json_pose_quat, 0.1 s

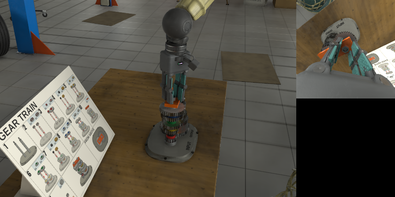R 670 57 206, 1 1 -100, 81 58 1, 29. Base. Camera 656 968 688, 9 -87 -48, -99 -11 1
{"arm": {"position": [0.670, 0.057, 0.206], "rotation": [0.001, 0.458, 0.889, 0.005], "gripper": 0.029}, "base": [0.000, 0.000, 0.000]}

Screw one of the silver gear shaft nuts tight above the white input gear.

{"arm": {"rotation": [0.000, 0.225, 0.974, 0.005]}}
